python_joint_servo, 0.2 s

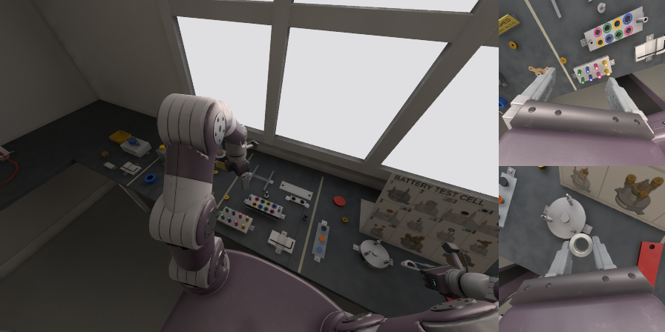R joints 52 28 30 98 51 34 49, 371 -424 106, 36 25 -90, 56 -83 -1, 39. L joints 12 11 16 111 0 42 135, 392 259 222, -1 0 -100, -54 -84 0, 94. Torso joints 780. Base. Camera 13 32 794, 60 28 -75, 42 -91 0
right.servo_j([0.902, 0.488, 0.518, 1.707, 0.893, 0.597, 0.858])
right.gripper.move(0.039)
left.servo_j([0.209, 0.190, 0.285, 1.938, -0.004, 0.734, 2.361])
left.gripper.move(0.094)
torso.move(0.780)
base.move(0.000, 0.000, 0.000)

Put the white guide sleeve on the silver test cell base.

right.servo_j([0.807, 0.483, 0.491, 1.708, 0.818, 0.644, 0.863])
right.gripper.move(0.036)
left.servo_j([0.209, 0.190, 0.285, 1.938, -0.004, 0.734, 2.360])
